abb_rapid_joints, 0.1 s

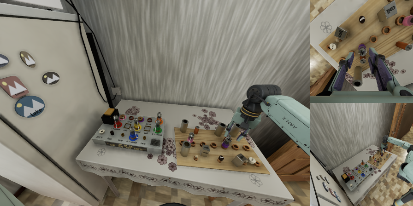R joints 71 100 -80 95 -79 99 -137, 709 -197 127, 0 1 -100, 30 95 1, 41. Torso joints 571. Base. Head 24 35. Camera 236 35 567, 75 33 -58, 40 -91 0
MoveAbsJ [70.9,100.2,-79.8,94.9,-78.5,98.9,-136.6], vmax, fine, tool0;
g_MoveTo 41.0;
Set_torso [571.0];
Set_base [0.0,0.0,0.0];
Set_head [23.8,35.3];

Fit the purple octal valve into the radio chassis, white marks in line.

MoveAbsJ [70.0,100.3,-80.1,94.0,-78.7,98.8,-135.4], vmax, fine, tool0;
Set_base [0.1,0.1,0.0];
